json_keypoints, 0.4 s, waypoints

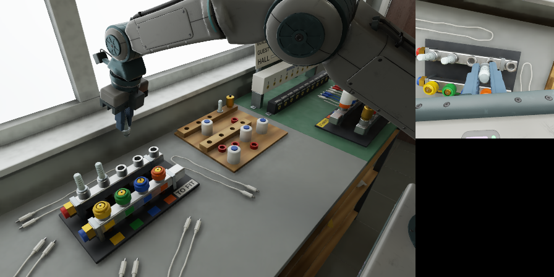R 753 241 207, 28 8 -96, 25 -97 0, 15. Base. Camera 189 502 571, 57 -58 -58, -71 -70 0
{"arm": {"points": [719.4, 231.8, 321.6, 748.3, 257.7, 206.7, 757.1, 224.0, 206.6]}, "base": [0.0, 0.0, 0.000]}

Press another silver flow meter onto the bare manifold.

{"arm": {"points": [712.6, 270.4, 291.8, 742.7, 290.2, 176.9, 748.4, 271.1, 176.9]}}
